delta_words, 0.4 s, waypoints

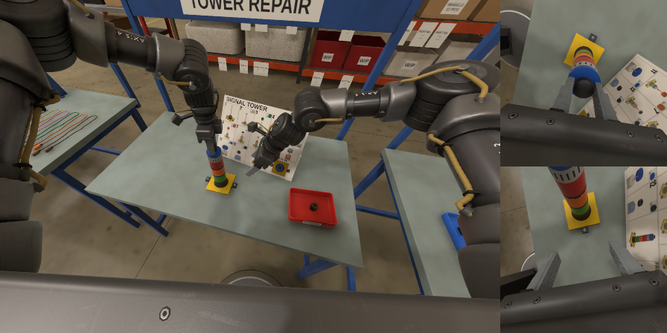R 7 476 395, -48 87 13, 26 0 97, 80. L -136 431 434, -1 100 0, 2 0 100, 31. Base. Camera 666, 0 78 63, 100 0 0

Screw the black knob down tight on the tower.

R away 1 L right 0 cw 52 close 30 B500500500
